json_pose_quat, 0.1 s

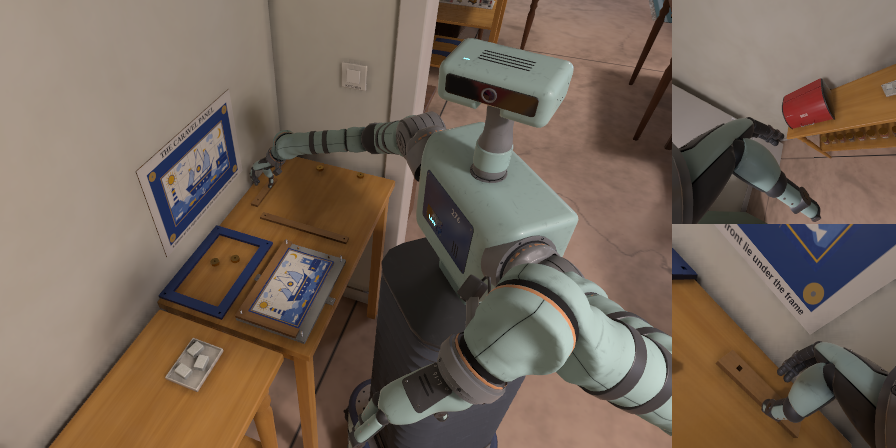R 344 -693 41, 0 0 -100, 77 -64 0, 35, tips 13 15 104, 18 63 105, 4 64 105. L 377 413 575, 0 0 -100, -100 0 0, 81, tips 13 10 103, 18 -89 104, 3 -90 105. Base. Camera 511 601 1092, -23 -68 -70, -95 31 0
{"right": {"position": [0.344, -0.693, 0.041], "rotation": [0.000, 0.904, 0.427, 0.000], "gripper": 0.035, "thumb": [0.013, 0.015, 0.104], "index": [0.018, 0.063, 0.105], "middle": [0.004, 0.064, 0.105]}, "left": {"position": [0.377, 0.413, 0.575], "rotation": [0.000, -0.707, 0.707, 0.000], "gripper": 0.081, "thumb": [0.013, 0.010, 0.103], "index": [0.018, -0.089, 0.104], "middle": [0.003, -0.090, 0.105]}, "base": [0.000, 0.000, 0.000]}

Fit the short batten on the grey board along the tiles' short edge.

{"right": {"position": [0.344, -0.691, 0.027], "gripper": 0.036, "index": [0.018, 0.064, 0.106]}}
